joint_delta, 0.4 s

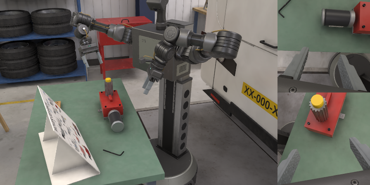R joints 115 58 -90 129 -64 30 -94, 415 -213 1077, 0 53 -85, 100 0 0, 90. L joints 129 55 -101 138 -69 12 -41, 442 253 1076, 33 -27 -91, -64 -77 0, 54. Torso joints 689. Base. Camera 1262 1070 1633, -62 -65 -45, -72 69 -1

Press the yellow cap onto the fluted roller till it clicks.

done
